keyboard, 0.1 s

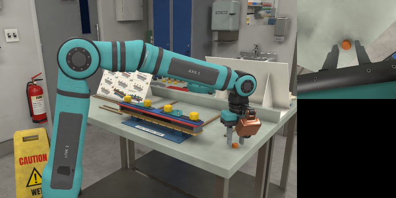R 315 451 891, -1 100 0, 99 1 14, 38. Base. Camera 477, -1 30 96, 100 3 0

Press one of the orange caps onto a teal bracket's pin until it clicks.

> f2
